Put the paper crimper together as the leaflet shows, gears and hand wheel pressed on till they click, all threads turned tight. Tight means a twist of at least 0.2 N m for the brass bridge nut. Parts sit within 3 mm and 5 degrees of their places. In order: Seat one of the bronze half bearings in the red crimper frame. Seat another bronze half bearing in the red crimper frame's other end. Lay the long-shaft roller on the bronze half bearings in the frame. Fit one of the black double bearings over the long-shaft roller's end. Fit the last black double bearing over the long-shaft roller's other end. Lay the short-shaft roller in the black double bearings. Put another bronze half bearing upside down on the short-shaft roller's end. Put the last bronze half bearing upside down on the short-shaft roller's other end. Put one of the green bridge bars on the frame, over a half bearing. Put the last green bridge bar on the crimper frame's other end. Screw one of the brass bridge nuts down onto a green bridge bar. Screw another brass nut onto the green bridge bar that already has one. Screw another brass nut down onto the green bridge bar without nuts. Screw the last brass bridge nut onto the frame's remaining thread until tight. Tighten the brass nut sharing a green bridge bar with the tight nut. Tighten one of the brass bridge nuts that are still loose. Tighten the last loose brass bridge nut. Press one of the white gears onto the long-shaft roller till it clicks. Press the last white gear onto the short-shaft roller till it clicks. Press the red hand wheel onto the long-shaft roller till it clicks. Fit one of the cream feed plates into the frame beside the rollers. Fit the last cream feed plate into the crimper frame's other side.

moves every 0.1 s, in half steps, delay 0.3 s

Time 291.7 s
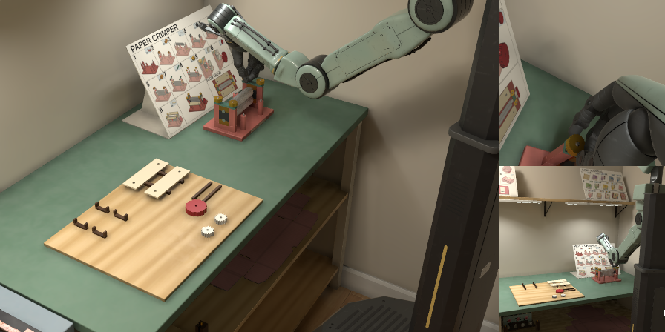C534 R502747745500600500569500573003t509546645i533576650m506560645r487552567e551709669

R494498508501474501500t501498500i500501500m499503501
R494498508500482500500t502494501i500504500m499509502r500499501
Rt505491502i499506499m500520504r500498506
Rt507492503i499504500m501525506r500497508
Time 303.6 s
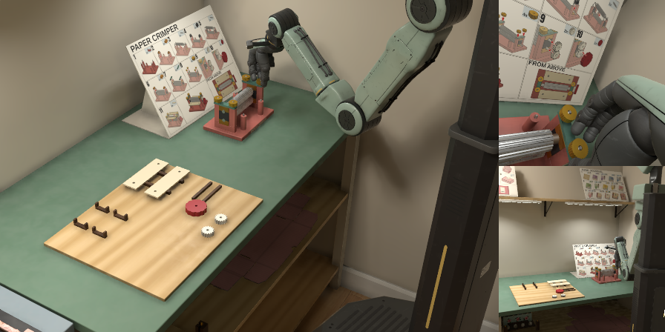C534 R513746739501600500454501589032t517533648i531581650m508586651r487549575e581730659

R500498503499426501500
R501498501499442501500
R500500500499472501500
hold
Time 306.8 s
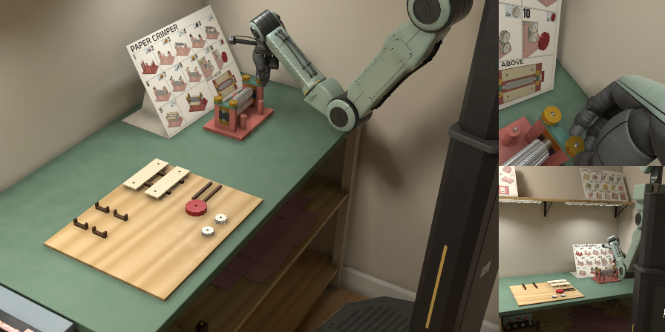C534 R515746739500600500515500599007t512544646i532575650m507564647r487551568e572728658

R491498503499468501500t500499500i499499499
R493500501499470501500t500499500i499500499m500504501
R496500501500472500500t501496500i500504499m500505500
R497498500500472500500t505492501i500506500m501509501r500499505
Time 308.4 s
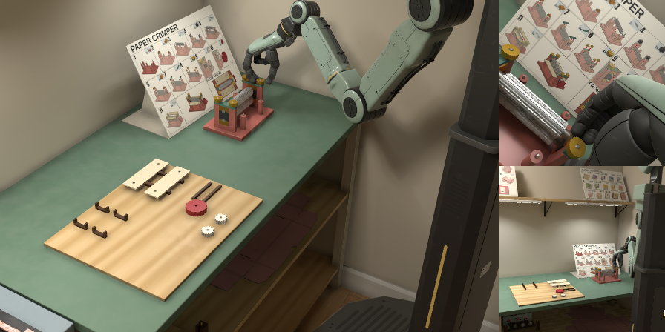C534 R514746740500600500406500534029t519532649i530580650m508579649r487548579e584727669

Rt500504500i500496500m500496500
Rt500504500i500496500m500496500
R500500500t500499500i500496500m500496501
Rt501507498i500497499m500498499
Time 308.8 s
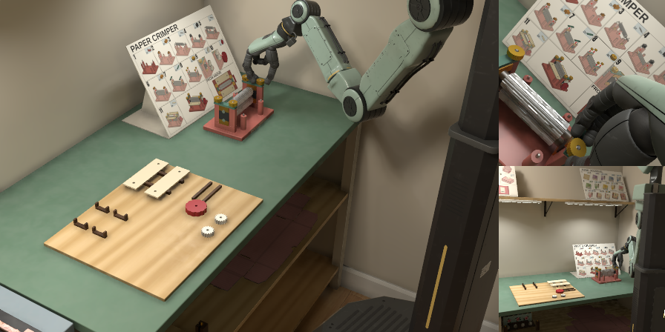C534 R514746740500600500405500532021t519536649i530577650m508576649r487548580e584727669

Rt502522493i499491497m499492496r500500497
Rt504536485i498485494m499486492r500500496
Rt504538483i497483493m499484492
Ri497481493m500483492r500500497
Rt504536484r500500497
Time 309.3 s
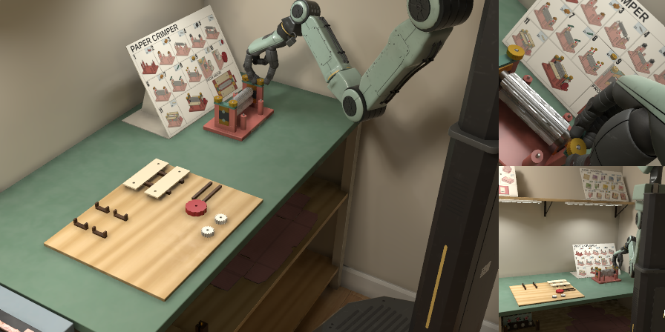C534 R514746740500600500405500532016t520539648i531574650m508573649r487548578e584727669

R499498501500512500500r500500497
R500498497500534500500r500500497
R501498496500548500500i496482493r500501497
R501500496500552500500
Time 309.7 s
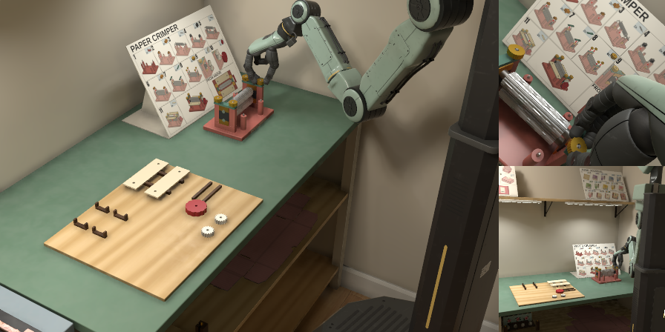C534 R514746740500600500406500534015t520540648i532574649m509573649r487549574e584727668

R501500496501552499500t509536484m498481491r500501497
R501500496501552499500
R501498499500552500500
R501498499500554500500t516534485m498479490r500502499
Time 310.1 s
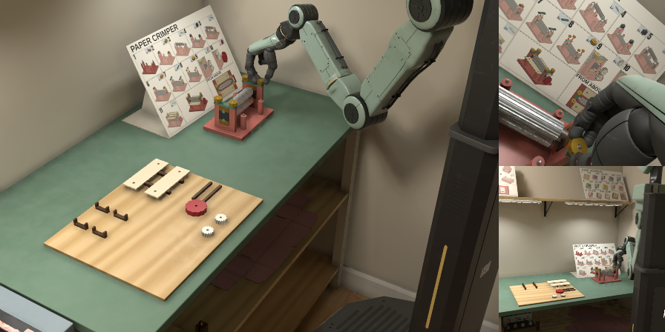C534 R514746739500600499423500564014t514541647i531572649m509575649r487549570e584730661

R501498499500554497500
R499498496500552497500t519534485r499502499
R497498494501552499500
R493498493500552500500t519533485i496479492m498487494
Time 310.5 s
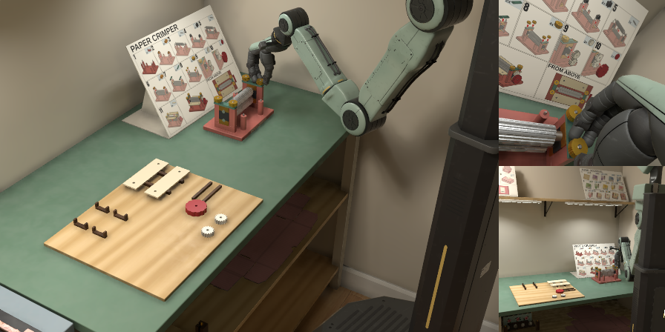C534 R514746739499600500454500589012t510542646i531573649m510574649r487551568e581731658

R487496493499552499500
R483498491499552499500t511532486i496478493m499493498
R482498493500538500500
Rt513526489m499494499
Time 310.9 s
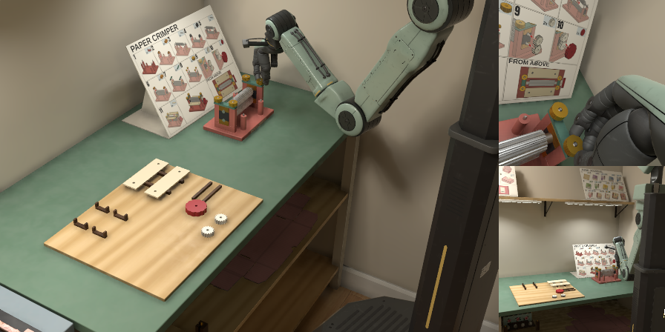C534 R515746740499600500488500599004t512546645i531576650m508562644r486552568e578730657

R486508494499494499500t511518492i497481493m499493497r500499501
R487508496499480499500t509501500i499491496m500502500r501498505
R489508497497470500500t507483505i500502499m501511502r501498508
R490508498499466501500t506478506i500505500m501513503r501497511
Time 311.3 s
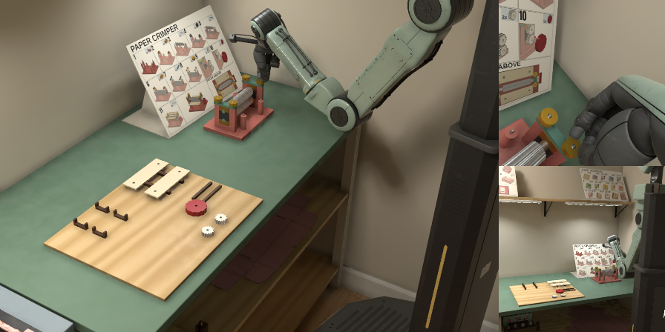C534 R515745739500600501515499599000t511555643i531575650m507565647r486552568e572727658

R492508500499468501500t508475506i500506500
R497512500499474499500t510476505
R499510501500482500500t509482502i500501500m500502500
Rt502498500
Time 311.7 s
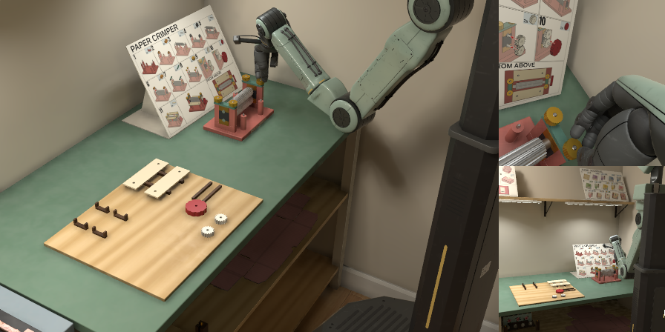C534 R514744740500600501494499600013t514545646i530578650m508577650r487549577e575729658

R503498500t498505499
Rt496508500
Rt498505500
R500488500500496500500
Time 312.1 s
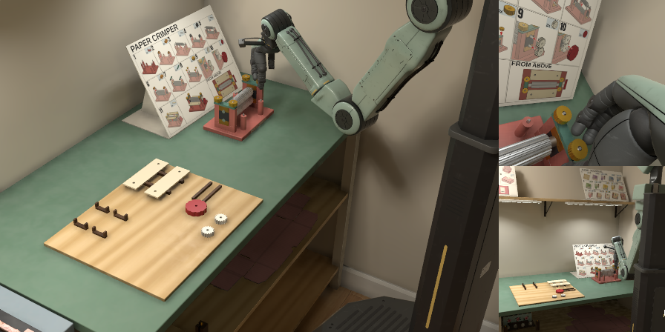C534 R513746740500600500483500599036t522526649i530580650m508580650r487548580e577729657

R500470500500490500500
R500460500500488500500
R501462499
R500476500
